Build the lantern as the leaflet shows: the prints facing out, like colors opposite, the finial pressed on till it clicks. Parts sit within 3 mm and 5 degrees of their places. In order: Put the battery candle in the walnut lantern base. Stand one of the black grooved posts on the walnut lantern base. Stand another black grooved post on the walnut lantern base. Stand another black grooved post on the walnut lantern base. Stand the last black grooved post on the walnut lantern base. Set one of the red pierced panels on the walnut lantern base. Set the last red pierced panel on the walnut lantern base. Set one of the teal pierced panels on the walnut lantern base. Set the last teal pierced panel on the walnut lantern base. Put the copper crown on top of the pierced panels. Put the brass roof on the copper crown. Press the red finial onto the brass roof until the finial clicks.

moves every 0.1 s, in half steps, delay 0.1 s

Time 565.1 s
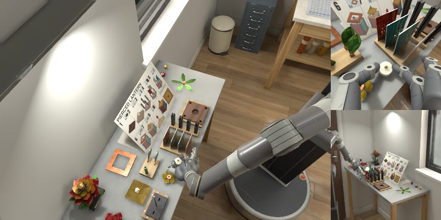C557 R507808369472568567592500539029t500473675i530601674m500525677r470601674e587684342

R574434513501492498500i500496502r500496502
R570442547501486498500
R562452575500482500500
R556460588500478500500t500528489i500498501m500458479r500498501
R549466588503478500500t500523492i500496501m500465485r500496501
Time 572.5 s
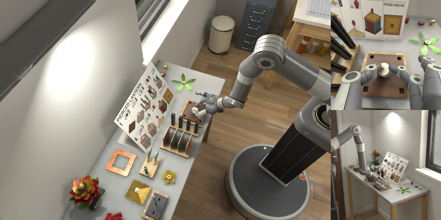C557 R532809452432568528538500593017t500477675i530594677m500517676r470594677e585664415

Rt500519493i500495502m500471486r500495502
Rt500513496i500494502m500479491r500494502
Rt500512496i500498501m500480492r500498501
Ri500502499r500502499
hold
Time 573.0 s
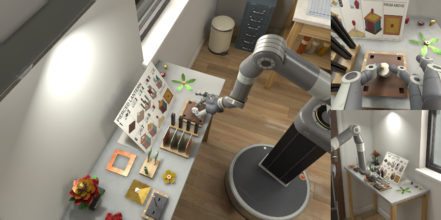C557 R532809452432568528538500593018t500476676i530589678m500518676r470589678e585664415

hold
R498504499i500503499r500502499
R497510500
R497512500
R498510503
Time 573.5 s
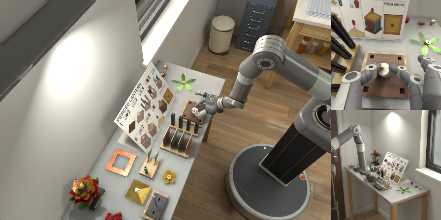C557 R532810452432568528538500593018t500476676i530594677m500518676r470593677e585665416

R498514503t500515495m500478490r500501500
R496516502t500518493m500473487
R499500502t500522491m500467483
Rt500525489
R497502500
